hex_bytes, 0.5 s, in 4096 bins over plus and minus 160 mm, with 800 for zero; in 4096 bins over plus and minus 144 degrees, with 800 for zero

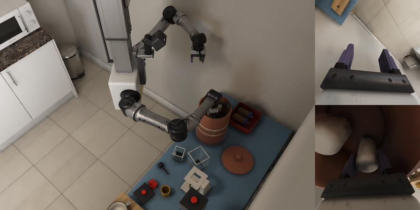R 280 1445 1060, 0 100 0, 13 0 -99, 49. L 214 1303 1422, 0 100 -1, -100 0 9, 64. Base. Camera 2432, -4 78 62, 100 5 0

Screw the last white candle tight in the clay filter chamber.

7FF7FA7FB7FF801A4D963800800800800800800527800800800
